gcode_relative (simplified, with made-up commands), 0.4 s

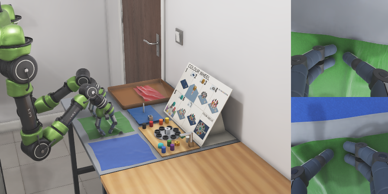R 451 -100 18, 0 0 -100, -100 5 0, 16, tips 0 -18 147, 12 15 147, -12 15 148. L 466 96 17, -1 0 -100, 100 2 -1, 10, tips 0 14 145, 12 -13 147, -12 -14 147. Base. Camera 14 -1817 972, 32 86 -40, 93 -36 -2

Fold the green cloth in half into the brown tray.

T1 G91 G1 X0.0 Y0.0 Z0.0 A0.0 B0.0 C0.0 S0.0
T1 M100 (thumb) 0.0 12.4 -5.7
T1 M100 (index) 0.0 -10.1 -4.1
T1 M100 (middle) 0.0 -7.4 -3.0
T2 G91 G1 X0.0 Y0.0 Z0.0 A0.0 B0.0 C0.0 S18.0
T2 M100 (index) 0.0 1.3 0.2
T2 M100 (middle) 0.0 1.3 -0.4
